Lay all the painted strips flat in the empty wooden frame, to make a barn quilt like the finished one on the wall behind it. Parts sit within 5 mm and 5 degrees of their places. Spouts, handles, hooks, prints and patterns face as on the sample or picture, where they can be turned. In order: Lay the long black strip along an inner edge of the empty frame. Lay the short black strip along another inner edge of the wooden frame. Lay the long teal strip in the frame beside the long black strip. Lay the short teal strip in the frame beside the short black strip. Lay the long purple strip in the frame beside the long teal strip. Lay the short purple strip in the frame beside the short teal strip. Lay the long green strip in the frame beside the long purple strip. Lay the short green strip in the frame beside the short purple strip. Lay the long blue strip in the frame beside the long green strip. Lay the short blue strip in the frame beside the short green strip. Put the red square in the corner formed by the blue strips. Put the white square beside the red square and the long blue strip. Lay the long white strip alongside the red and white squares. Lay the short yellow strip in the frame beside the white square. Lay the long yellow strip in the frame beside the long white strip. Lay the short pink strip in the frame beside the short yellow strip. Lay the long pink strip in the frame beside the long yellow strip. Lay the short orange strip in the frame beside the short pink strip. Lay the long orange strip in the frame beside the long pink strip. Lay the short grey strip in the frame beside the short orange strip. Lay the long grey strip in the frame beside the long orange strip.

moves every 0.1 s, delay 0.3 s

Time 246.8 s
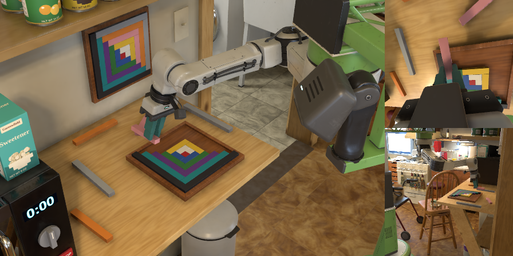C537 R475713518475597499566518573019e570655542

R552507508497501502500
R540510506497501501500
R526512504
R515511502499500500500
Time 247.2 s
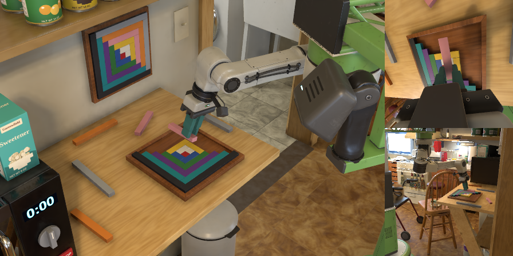C537 R504715523470595495567524570019e607658535

R507508501
R502504501
hold
hold
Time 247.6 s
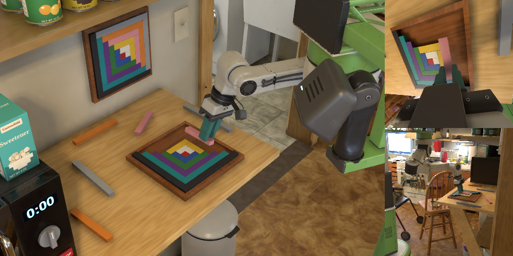C537 R511720524470595494567526570019e614660531

hold
R500507500
R500513499
R501514498
R501510497
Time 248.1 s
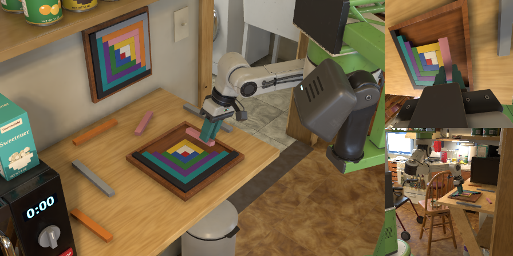C537 R511720524470595494567526570019e615661531

R500507496
R499504495
R499502495
hold
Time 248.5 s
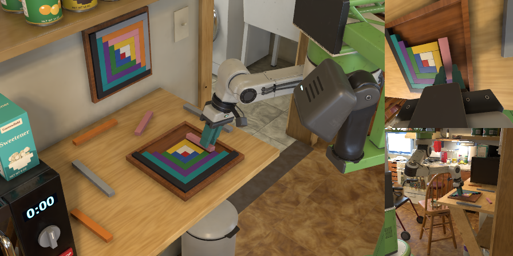C537 R512725524470595494567526570019e615664529

R500501500
R501501501
R501501501
hold
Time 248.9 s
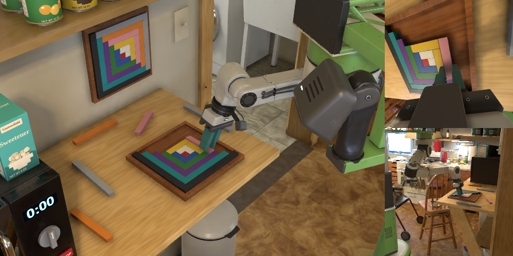C537 R511727522470595494567526570019e615666529

hold
R501500501500501500512
hold
hold
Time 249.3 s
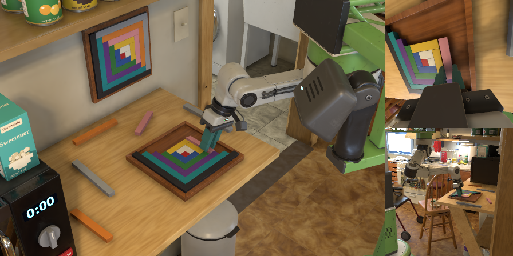C537 R511727522470595494567526570019e615666529

hold
hold
hold
R499495500
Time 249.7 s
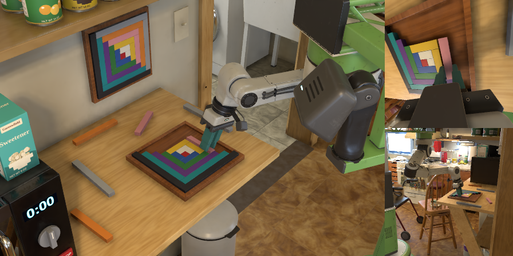C537 R512727522470595494567526569024e615666529

R498487501499502499500
R491481507498508497500
R480481517497515495500
R467486525496521493500
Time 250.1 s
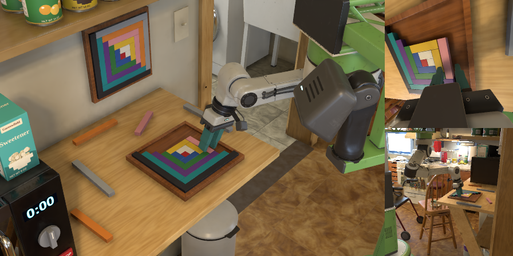C537 R511726523470595494568526569031e615665529

R458491533495526491500e442489523
R453495537495529490500e436489520
R451497539496531491500e433490515
R451500538497531491500e434492509
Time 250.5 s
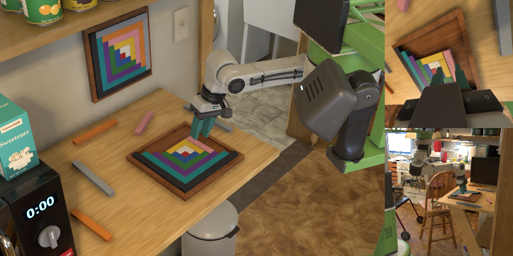C537 R504719529475597495581523554031e604662535

R451502538499531491500e432494503
R456503536500529492500e436494498
R463506531501525493500e444495494
R472507524501519495500e455497493
